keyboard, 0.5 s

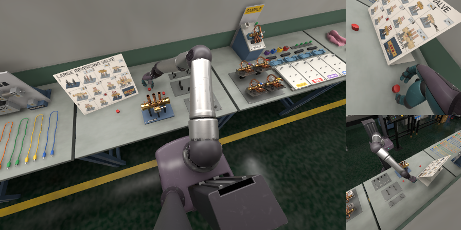R -187 781 657, 0 100 0, -92 0 39, 38, tips 15 20 125, 24 73 125, 6 73 125, -10 40 66, -22 39 60. Base. Camera 823, 0 89 46, 100 0 0

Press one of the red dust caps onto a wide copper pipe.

> a2
